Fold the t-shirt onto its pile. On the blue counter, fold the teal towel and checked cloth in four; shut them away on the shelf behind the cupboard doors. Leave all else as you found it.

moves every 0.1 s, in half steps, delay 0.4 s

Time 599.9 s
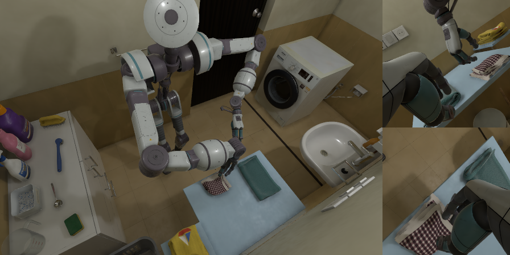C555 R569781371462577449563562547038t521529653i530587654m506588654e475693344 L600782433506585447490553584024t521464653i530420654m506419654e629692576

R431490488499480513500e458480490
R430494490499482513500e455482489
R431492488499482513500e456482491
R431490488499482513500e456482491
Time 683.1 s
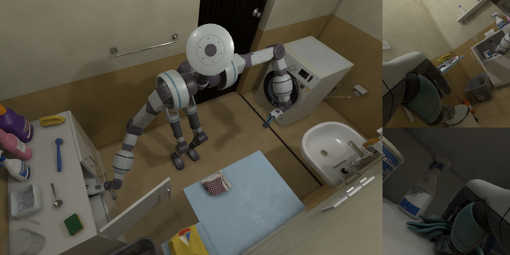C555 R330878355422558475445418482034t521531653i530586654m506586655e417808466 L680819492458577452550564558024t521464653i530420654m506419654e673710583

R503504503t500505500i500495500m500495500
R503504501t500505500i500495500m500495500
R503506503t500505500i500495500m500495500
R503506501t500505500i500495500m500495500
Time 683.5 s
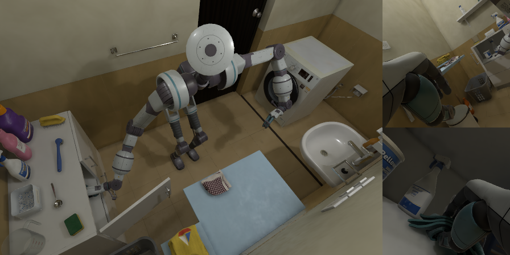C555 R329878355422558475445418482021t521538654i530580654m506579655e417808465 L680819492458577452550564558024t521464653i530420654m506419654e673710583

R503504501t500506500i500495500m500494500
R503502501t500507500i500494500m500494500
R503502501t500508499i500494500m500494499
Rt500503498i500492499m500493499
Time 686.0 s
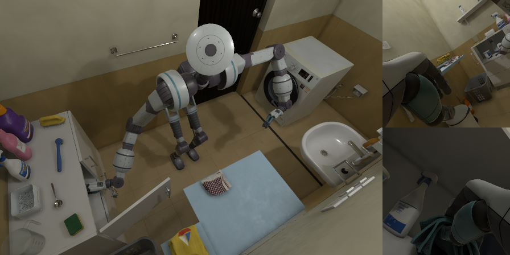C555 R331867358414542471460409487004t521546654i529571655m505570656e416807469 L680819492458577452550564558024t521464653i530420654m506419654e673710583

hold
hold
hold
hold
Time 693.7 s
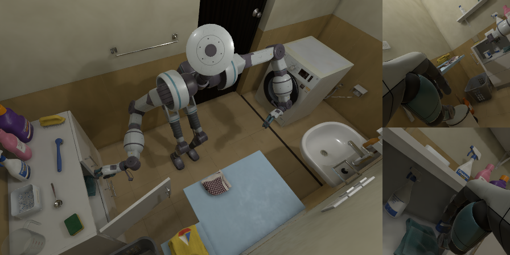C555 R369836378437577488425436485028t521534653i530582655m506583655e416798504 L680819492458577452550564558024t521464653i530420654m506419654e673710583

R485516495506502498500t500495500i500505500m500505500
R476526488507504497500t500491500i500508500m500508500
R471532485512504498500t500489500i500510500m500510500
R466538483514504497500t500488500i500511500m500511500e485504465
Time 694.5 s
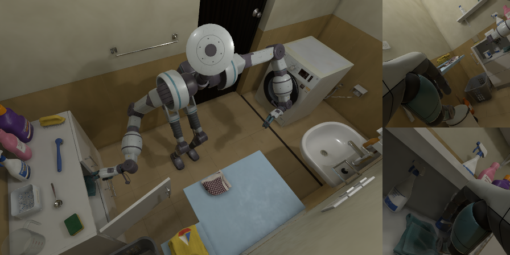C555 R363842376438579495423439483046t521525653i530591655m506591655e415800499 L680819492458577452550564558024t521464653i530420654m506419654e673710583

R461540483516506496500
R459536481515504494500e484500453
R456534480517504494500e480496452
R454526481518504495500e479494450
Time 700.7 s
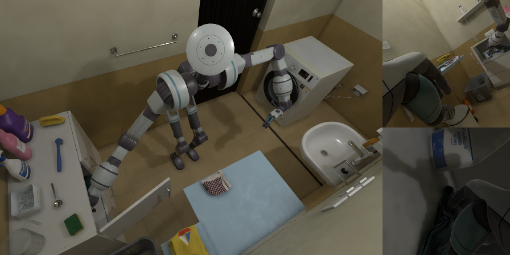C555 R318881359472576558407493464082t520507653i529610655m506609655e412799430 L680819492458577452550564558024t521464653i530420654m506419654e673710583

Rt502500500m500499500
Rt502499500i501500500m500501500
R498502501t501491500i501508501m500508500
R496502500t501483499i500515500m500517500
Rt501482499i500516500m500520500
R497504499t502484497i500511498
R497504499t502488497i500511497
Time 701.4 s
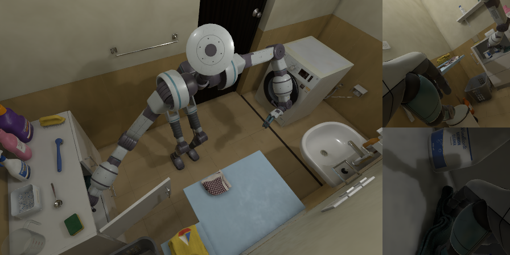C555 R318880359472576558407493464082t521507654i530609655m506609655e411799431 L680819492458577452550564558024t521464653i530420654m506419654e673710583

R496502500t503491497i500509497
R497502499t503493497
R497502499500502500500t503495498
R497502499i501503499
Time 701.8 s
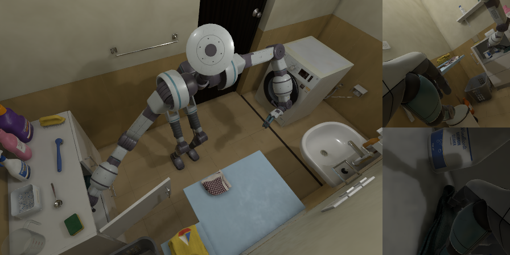C555 R318881359472576558407493464116t520490653i530625655m505629655e411799430 L680819492458577452550564558024t521464653i530420654m506419654e673710583

R497502499t503498500
R497504499t503500500
Rt504501500i501501499
R496502500t504503501i500499500
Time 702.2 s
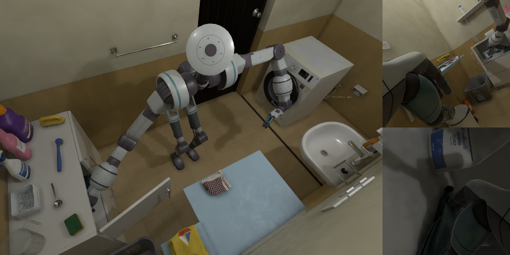C555 R317881359472576558407493465119t520483650i529631653m505630655e411798429 L680819492458577452550564558024t521464653i530420654m506419654e673710583

Rt504504501
Rt503506502i500498501
R500504500t503507502
Rt503508503i500497501
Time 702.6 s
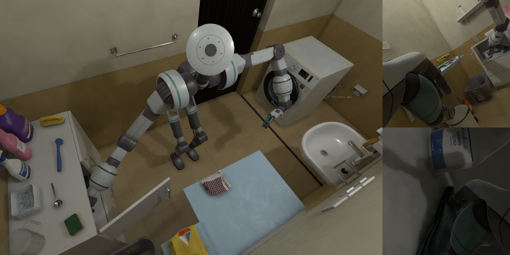C555 R316881358472576558407493465119t521482650i530633652m505630655e411798428 L680819492458577452550564558024t521464653i530420654m506419654e673710583

Rt503508502i500496501
Ri500495501
Rt503504500i500495501
Rt503501500i500495502
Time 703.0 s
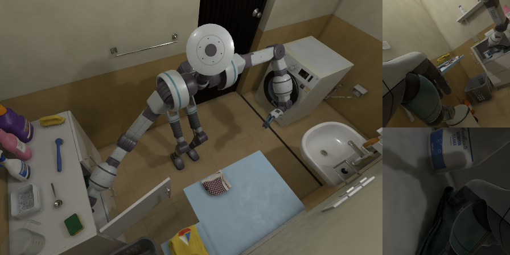C555 R316881358473576558407493465119t522485651i530632653m505630655e411798428 L680819492458577452550564558024t521464653i530420654m506419654e673710583

Ri500493502
Rt503502501i500493502
hold
Ri500496501
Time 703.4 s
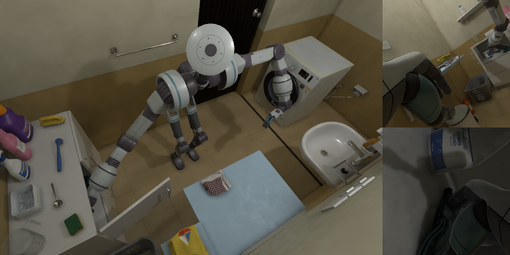C555 R316881358473576559407493465118t522491652i530627654m505630655e411798427 L680819492458577452550564558024t521464653i530420654m506419654e673710583

Rt504502501i500496501
Rt504501500
hold
hold
hold
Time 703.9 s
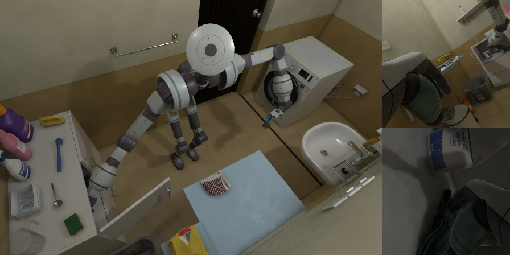C555 R316881358473576558407493465114t522491652i529620656m505630655e411798427 L680819492458577452550564558024t521464653i530420654m506419654e673710583

hold
hold
Ri501499500
hold
hold
Ri500498501
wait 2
Ri501499500
Ri501500500
Ri501501499
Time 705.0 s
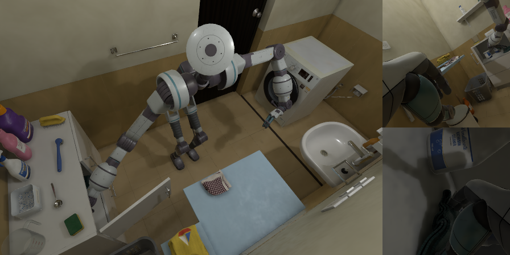C555 R316881358473576558407493465114t522491652i530620656m505630655e411798428 L680819492458577452550564558024t521464653i530420654m506419654e673710583

Ri500502500
Ri500502499
hold
R500502500t504500500
R503492501496498506500i501504499
R508482503492498512500i501508498
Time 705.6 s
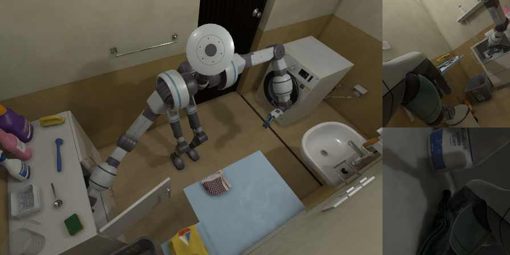C555 R316881358472576558407493465114t522491652i530620656m505630655e411798428 L680819492458577452550564558024t521464653i530420654m506419654e673710583

R518470508486498518500i501511497
R530458510481498522500i500509497
R545456517478498526500
R555456522474498527500t497497501
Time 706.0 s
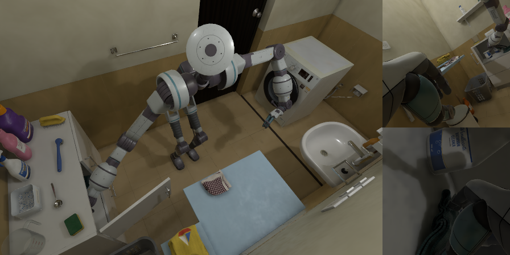C555 R316880358471577558407492465113t523491652i529618657m505630655e411798429 L680819492458577452550564558024t521464653i530420654m506419654e673710583

R565458525471496526500t496496501i500504499
R570458527471494524500t496496500
R575456527471492520500
R578452526472488517500
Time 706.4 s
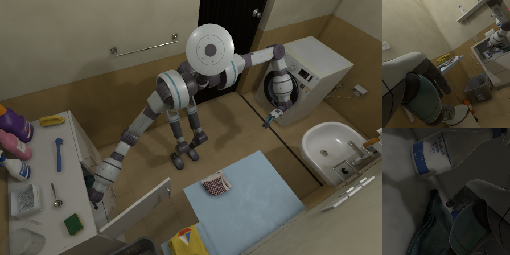C555 R321872360460578547410474466117t526491652i530626655m505630655e413804445 L680819492458577452550564558024t521464653i530420654m506419654e673710583

R581446523471484515500
R586446523471482513500e530502602
R586444523471480513500e521492601
R584444524473480513500e494472596
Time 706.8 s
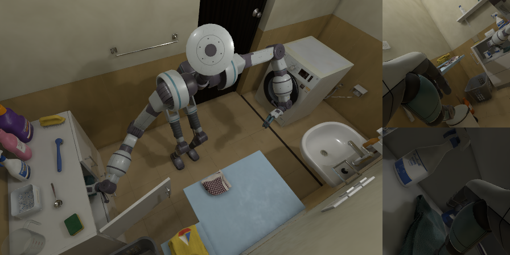C555 R334863364445579529417453470119t522486652i530628654m505630655e420810465 L680819492458577452550564558024t521464653i530420654m506419654e673710583

R583446522473480513500e468454589
R581446523473478513500e456444581
R582444520473478513500e446438567
R580438514473478514500e461448555
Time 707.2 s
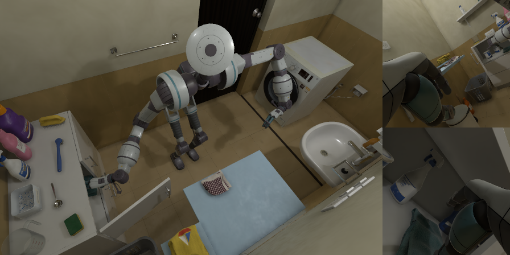C555 R351852368436577505426440471119t522486652i530628654m505630655e426811486 L680819492458577452550564558024t521464653i530420654m506419654e673710583

R577430505479478517500e480464544
R574426498483478517500e492476535
R570420493486478518500e487476526
R567420490486478520500
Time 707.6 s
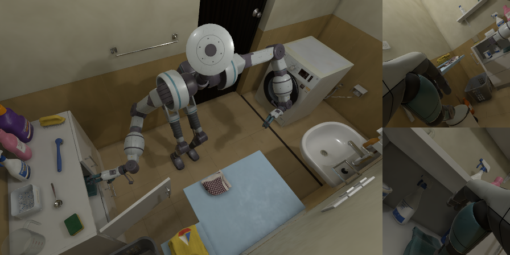C555 R368840371431569481436428474119t522486652i530628654m505630655e418800502 L680819492458577452550564558024t521464653i530420654m506419654e673710583

R566420488487476522500
R566420488487476522500e479474512
R567418490487478522500e473472508
R566420488486478520500e489484511
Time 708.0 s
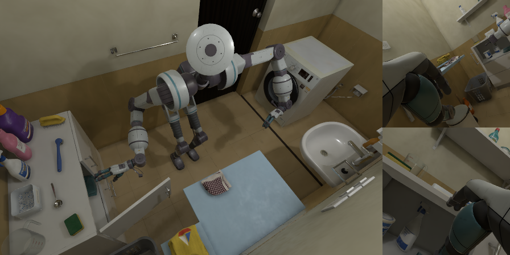C555 R383824370427557461449418475119t522486652i530628654m505630655e414794510 L680819492458577452550564558024t521464653i530420654m506419654e673710583

R570424486486476518500e495490510
R576430486485476516500e488490502
R582440486486474514500
R588450484487474511500
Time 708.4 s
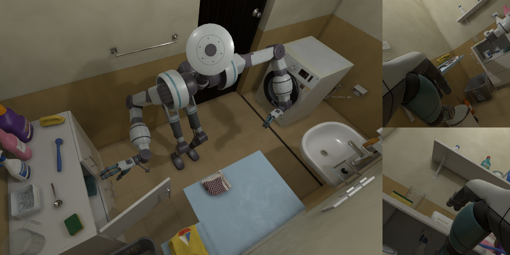C555 R396807367427542446466409476119t522486652i530628654m505630655e411789512 L680819492458577452550564558024t521464653i530420654m506419654e673710583

R592454482487472511500
R594456482486472509500
R592456482486472509500e475496467
R592456482486472509500e474498461
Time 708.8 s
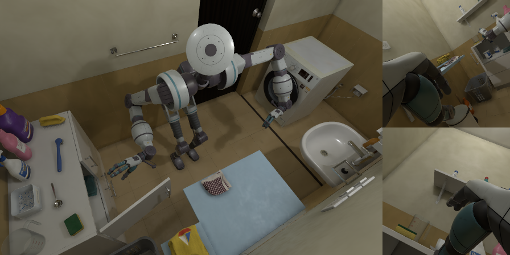C555 R412792364433528431480404481119t522486652i530628654m505630655e409787513 L680819492458577452550564558024t521464653i530420654m506419654e673710583

R591456480486472509500e475500456
R593458480488472507500e480502452
R594460484488472507500e479502450
R596466489489472506500e480502452
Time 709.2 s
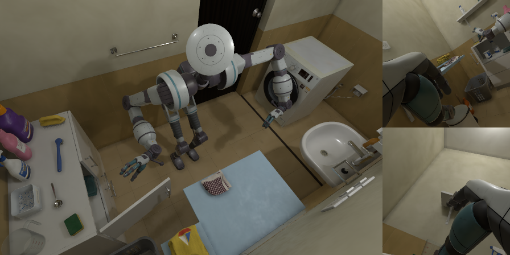C555 R431783360446517418489402486119t522486652i530628654m505630655e406787508 L680819492458577452550564558024t521464653i530420654m506419654e673710583

R598480499493470505500
R602490509497470503500
R602500515498468501500
R601504517498468501500
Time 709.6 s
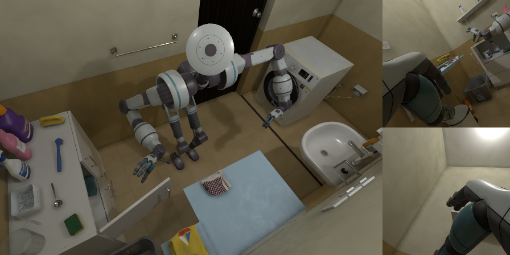C555 R451774356461507408497400494119t522486652i530628654m505630655e402788499 L680819492458577452551564558024t521464653i530420654m506419654e673710583

R601506517500468500500
R601506517500470500500
R601506519500470500500
R601508519501470502500
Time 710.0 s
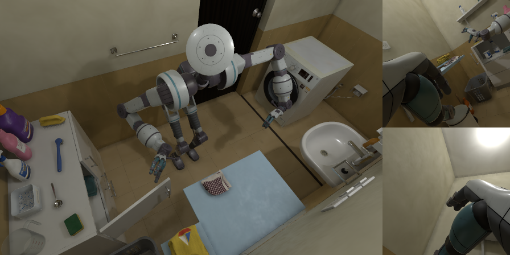C555 R472771357480503402500400497119t522486652i530628654m505630655e400789491 L680819492458577452551564558024t521464653i530420654m506419654e673710583

R599514524503470501500
R595522530507470502500
R588534539510474503500
R580542547512476504500
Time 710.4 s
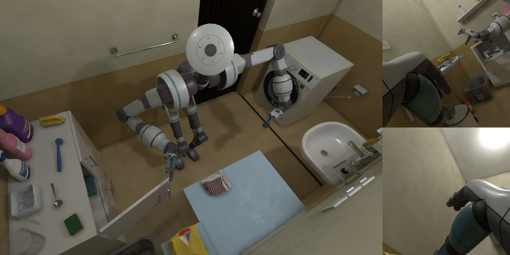C555 R493772361500503400500400497119t522486652i530628654m505630655e400792484 L680819492458577452551564558024t521464653i530420654m506419654e673710583

R577550550514478503500
R576550553515478505500
R574552553515480505500
R573554551517480504500
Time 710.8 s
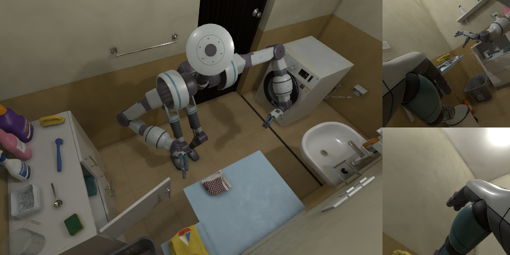C555 R513777367518507402502400494119t522486652i530628654m505630655e402795478 L680819492458577452551564558024t521464653i530420654m506419654e673710583

R570560548517480504500
R565564546515480507500
R556568541515482507500e514510503
R548570535515486505500e515512505
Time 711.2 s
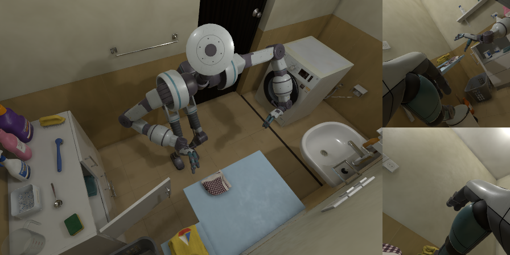C555 R529787378531517406507401485119t522486652i530628654m505630655e405797479 L680819492458577452551564558024t521464653i530420654m506419654e673710583

R536558527510488505500e511510502
R525542521508492505500e506506500
R512522510e502502499
hold
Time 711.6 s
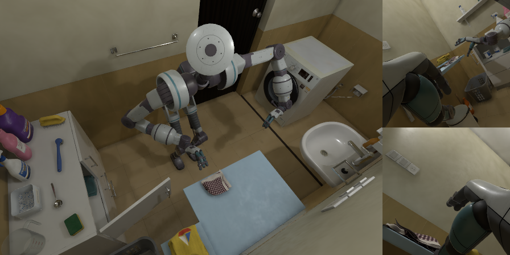C555 R543800388541528413513404476119t522486652i530628654m505630655e409800480 L680819492458577452551564558024t521464653i530420654m506419654e673710583

R500502500500498500500
hold
hold
R502500495t500503501i500498501m500498500
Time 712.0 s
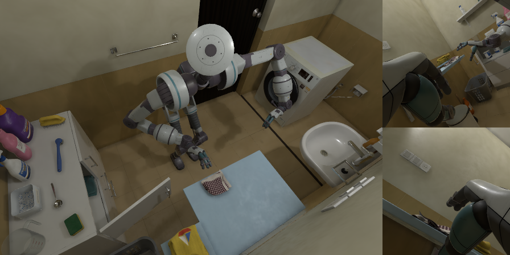C555 R549810392545534417517406471119t522486652i530628654m505630655e411802480 L680819492458577452550564558024t521464653i530420654m506419654e673710583

R507500491497500499500t500507502i500495501m500495500
R510500486497500497500t500510501i500492500m500491499
R512500481494498496500t500511501i500490500m500489500
R512500476493498494500t500511500i500490500m500489500
